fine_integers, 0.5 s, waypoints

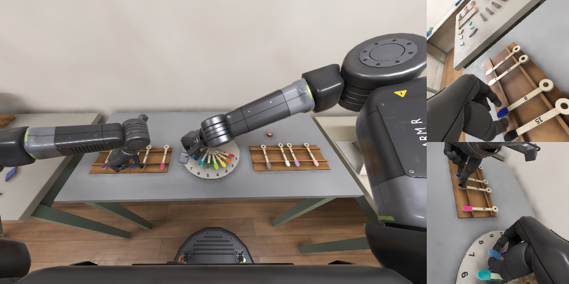R 392 77 931, 0 0 -100, 67 74 0, 3, tips 15 33 124, 16 59 125, 6 44 67, -9 40 59, -20 37 55. L 381 330 883, 0 0 -100, 2 -100 0, 11, tips 15 -28 124, 15 -65 126, 7 -44 74, -9 -40 66, -22 -39 60. Base. Head 0 49. Camera 87 2 1386, 63 0 -77, 0 -100 0
39244,7676,93141,-11276,-29297,54,312,1525,3305,12397,1571,5862,12540,645,4374,6655,-936,3984,5919,-2015,3748,5536,38138,33033,88296,31388,355,-52,1146,1460,-2815,12414,1518,-6543,12555,660,-4378,7377,-949,-4005,6558,-2153,-3851,5952,0,0,0,-30,8490

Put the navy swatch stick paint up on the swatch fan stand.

39220,7655,91673,-11296,-29296,38,0,1624,4105,12197,1771,5061,12340,635,4362,6618,-952,4003,5873,-1963,3762,5521,38140,33028,87758,31391,352,-37,898,1460,-3114,12414,1518,-6244,12556,656,-4371,7379,-956,-4038,6491,-2136,-3845,5947,-1,-9,0,-24,8462
